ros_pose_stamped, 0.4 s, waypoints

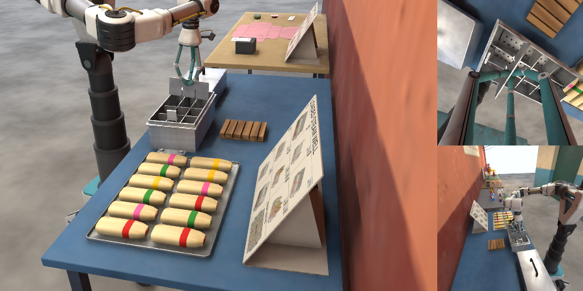R 413 -17 173, -7 -2 -100, 16 -99 1, 0, tips 0 -6 198, 4 4 198, -4 4 199. Base. Camera 1038 -1284 689, -33 81 -49, 93 37 -1
pose: {position: {x: 0.4126, y: -0.0169, z: 0.1727}, orientation: {x: 0.996, y: 0.080, z: -0.037, w: 0.009}}
gripper: {position: 0.0000}
thumb: {thumb_x: 0.0000, thumb_y: -0.0062, thumb_z: 0.1984}
index: {index_x: 0.0045, index_y: 0.0040, index_z: 0.1981}
middle: {middle_x: -0.0035, middle_y: 0.0038, middle_z: 0.1988}
base: {forward: 0.0000, left: 0.0000, turn_left: 0.000}

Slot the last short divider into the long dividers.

pose: {position: {x: 0.4108, y: -0.0168, z: 0.1431}, orientation: {x: 0.997, y: 0.080, z: -0.003, w: 0.006}}
gripper: {position: 0.0141}
thumb: {thumb_x: 0.0000, thumb_y: 0.0092, thumb_z: 0.1920}
index: {index_x: -0.0133, index_y: -0.0071, index_z: 0.1900}
middle: {middle_x: 0.0144, middle_y: -0.0082, middle_z: 0.1889}
base: {forward: 0.0000, left: -0.0002, turn_left: 0.000}
